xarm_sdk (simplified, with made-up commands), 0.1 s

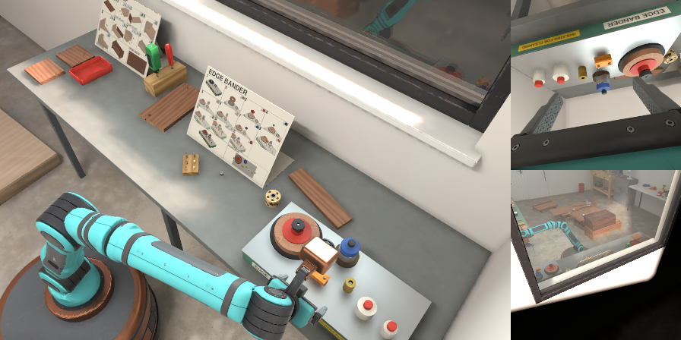R 356 -807 237, 64 -4 -77, 7 100 0, 110. Base. Camera -23 -933 1175, 51 38 -77, 62 -79 2
arm.set_servo_cartesian([356.3, -807.1, 236.8, -179.9, 40.1, 176.2])
arm.set_gripper_position(850)
base.move(0.0, 0.0, 0.0)

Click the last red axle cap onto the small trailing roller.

finish()
